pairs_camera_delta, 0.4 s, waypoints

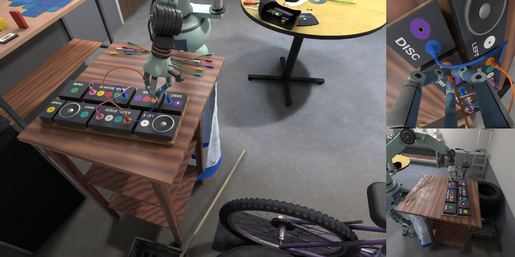R -138 -122 800, -26 70 66, -89 9 -45, 5, tips 0 -13 144, 8 4 145, -9 5 145. Base. Camera 1478, -5 -63 -77

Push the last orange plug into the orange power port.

position x=+0 y=+4 z=+6 rotation rx=-0.1 ry=-0.1 rz=+0.1 grip=-2 thumb thumb_x=+0 thumb_y=+13 thumb_z=-7 index index_x=-22 index_y=-9 index_z=-15 middle middle_x=+22 middle_y=-11 middle_z=-16 | base forward=+0 left=+0 turn_left=+0.0
